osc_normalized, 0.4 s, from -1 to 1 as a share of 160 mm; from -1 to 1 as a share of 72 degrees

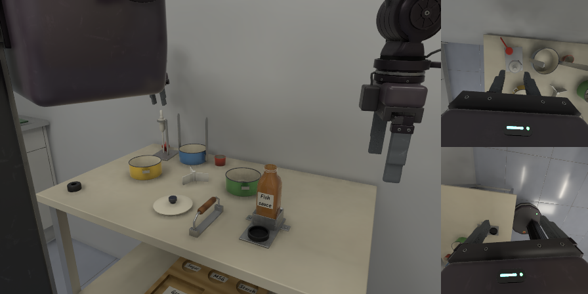R 374 -336 303, 0 0 -100, -85 -53 0, 110. L 531 600 242, 20 7 -98, 33 -94 0, 40. Base. Camera -115 -494 478, 63 70 -33, 74 -67 0

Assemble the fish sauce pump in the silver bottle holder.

[0.000, 0.000, 0.000, 0.000, 0.000, 0.000, -1.00, 0.042, 0.003, -0.221, 0.000, 0.000, 0.000, 0.27, 0.000, 0.000, 0.000]
